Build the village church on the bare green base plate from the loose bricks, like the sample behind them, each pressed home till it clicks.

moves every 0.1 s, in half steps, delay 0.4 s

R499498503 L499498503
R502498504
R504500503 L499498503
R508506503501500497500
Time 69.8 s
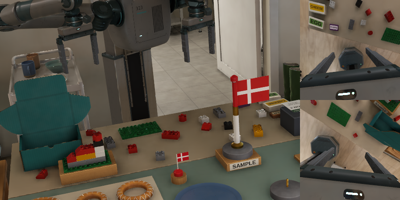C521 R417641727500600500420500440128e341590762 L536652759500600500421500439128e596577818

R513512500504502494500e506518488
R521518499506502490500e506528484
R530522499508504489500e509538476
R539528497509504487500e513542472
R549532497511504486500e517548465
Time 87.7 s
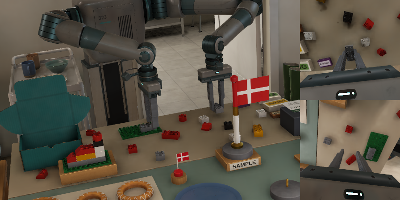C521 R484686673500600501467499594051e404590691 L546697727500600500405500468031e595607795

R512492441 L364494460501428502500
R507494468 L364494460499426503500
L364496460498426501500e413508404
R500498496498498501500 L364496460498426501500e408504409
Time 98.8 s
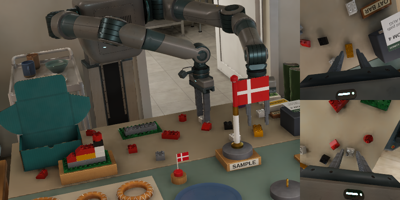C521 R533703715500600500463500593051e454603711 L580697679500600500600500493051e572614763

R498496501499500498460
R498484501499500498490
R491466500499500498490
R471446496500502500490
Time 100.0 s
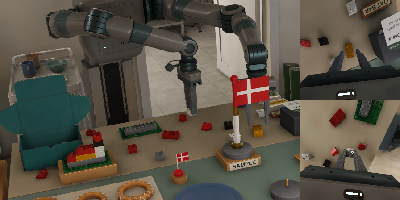C521 R519693713501600499465501594031e443593705 L580697679500600500600500493051e572614763

R375508479501508502500
R407516486
R438518492
R467516496 L498498501
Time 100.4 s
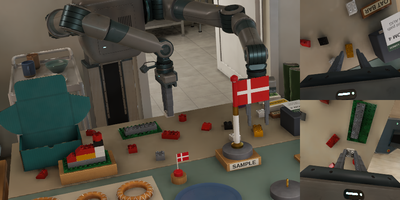C521 R496691708501600499471501596031e423586697 L580697679500600500600500493051e572614763

R486512498
hold
hold
hold
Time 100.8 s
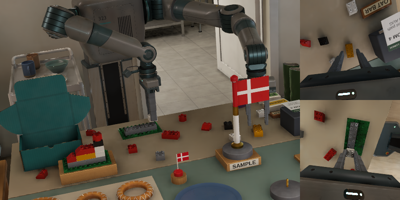C521 R482694706500600500473500596031e409585693 L580697679500600500600500493051e572614763

hold
hold
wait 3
R499500503
R499502503
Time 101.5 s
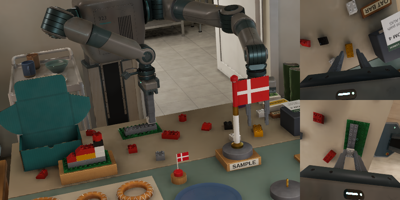C521 R481695706500600500473500596031e408586692 L580697679500600500600500493051e571614763

R499506503
R499508503
R499508503
R498510501
R498514501
R498518501e508514498
R498526501e508516498
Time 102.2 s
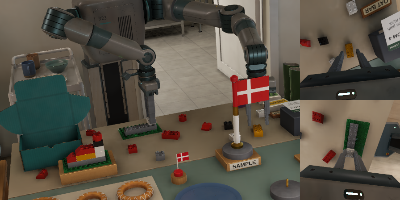C521 R481696706500600500473500596031e408586692 L580697679500600500600500493051e571614763

R498532501502500499500
hold
hold
R496512502
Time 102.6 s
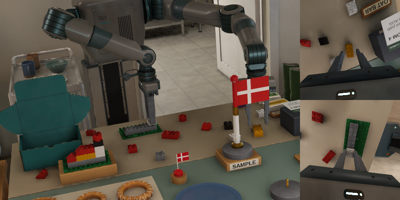C521 R481697706500600499474501596031e409587692 L580697679500600500600500493051e571614763

R496504502
R496502502
hold
hold
hold
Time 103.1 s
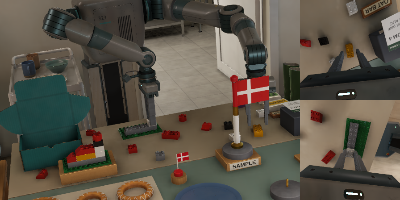C521 R481698706500600500473500596031e409587692 L580697679500600500600500493051e571615762

hold
hold
R498500501500500500520 L495512503
R498498501 L495528503
